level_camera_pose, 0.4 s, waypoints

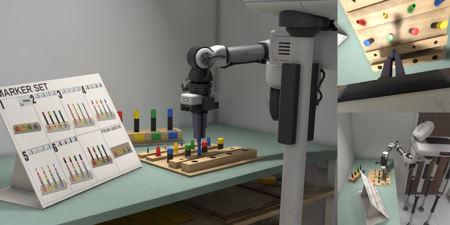R 91 337 1594, 0 100 -1, 76 1 65, 9. Base. Camera 429, 0 17 99, 100 -1 0
R523584649500600499576501565009 B500500500

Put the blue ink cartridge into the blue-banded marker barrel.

R523571650500600499576501565008
